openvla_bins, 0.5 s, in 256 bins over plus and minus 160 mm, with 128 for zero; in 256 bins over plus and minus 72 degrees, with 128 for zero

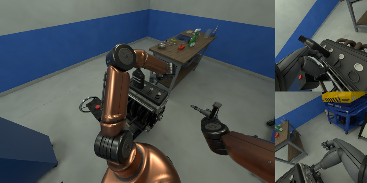R 326 89 476, -13 -37 92, 93 27 24, 81, tips 13 -10 103, 18 89 104, 3 90 105, -11 90 102. L 133 -68 731, 5 63 77, 63 58 -52, 20, tips 13 -23 104, 20 -56 105, 5 -56 105, -8 -34 56. Camera 1605, 0 -66 -76

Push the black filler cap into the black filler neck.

128 128 128 128 128 128 255 128 128 128 128 128 128 128 128 128 128 128 128 137 138 141 125 123 129 66 128 128 128 128 128 128 128 128 128 128 128 128
